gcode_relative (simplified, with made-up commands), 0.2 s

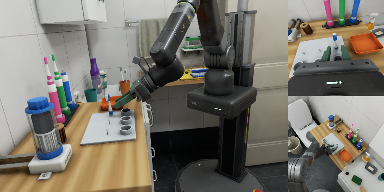R 642 -76 55, 61 -60 -52, -70 -71 1, 34. Camera 1050 515 313, -64 -70 -32, -72 69 -7

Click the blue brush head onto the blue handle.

G91 G1 X1.6 Y-0.5 Z-6.3 A0.0 B-0.1 C0.3 S33.6
